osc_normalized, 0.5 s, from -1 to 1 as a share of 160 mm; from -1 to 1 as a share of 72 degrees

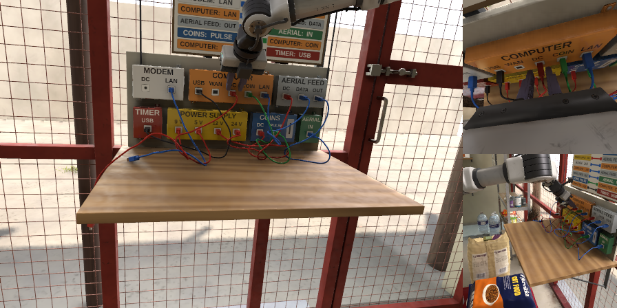R 834 -262 203, 61 -40 -69, -56 -83 -1, 24. Base. Camera 254 361 231, 65 -71 -26, -72 -69 7

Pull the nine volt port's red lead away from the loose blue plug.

[-0.022, 0.715, -0.084, 0.084, 0.244, 0.363, 0.57, 0.000, 0.000, 0.000]
